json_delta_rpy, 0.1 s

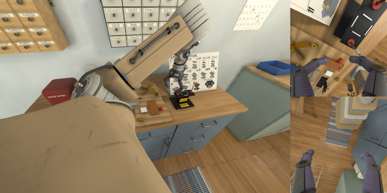R 295 -181 255, 0 0 -100, 0 100 0, 126, tips 0 -74 146, 0 74 147. L 423 458 125, -7 0 -100, 32 -95 -2, 48, tips 0 33 131, 0 -32 131. Base. Head 65 42. Camera 55 77 520, 31 67 -67, 91 -42 0

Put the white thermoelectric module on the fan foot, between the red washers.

{"left": {"position": {"x": -16.3, "y": 8.2, "z": 2.9}, "rotation": {"roll": 1.5, "pitch": -0.5, "yaw": 8.1}}}
